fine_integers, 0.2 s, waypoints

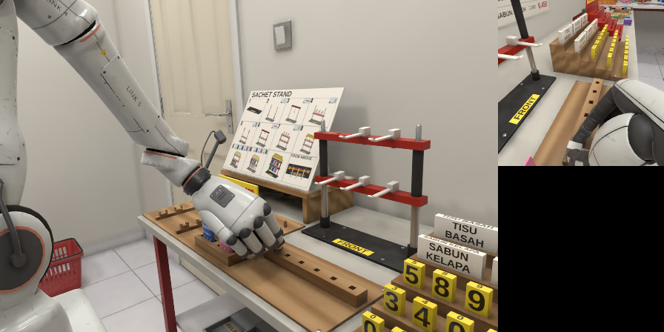R 535 38 44, 56 3 -83, 0 -100 -4, 0, tips 22 51 177, 23 81 178, 9 62 100, -14 57 89, -30 56 80. Base. Camera 89 -515 376, 57 79 -22, 80 -60 -7
53519,3831,4448,-29681,122,-9115,0,2172,5065,17667,2270,8062,17769,901,6175,10017,-1391,5700,8945,-2985,5634,8019,0,0,0

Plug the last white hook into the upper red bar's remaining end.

53512,3821,4886,-29688,122,-9117,0,2172,5865,17467,2370,7462,17569,898,6165,9621,-1392,5700,8545,-2887,5673,7718,0,-2,-1
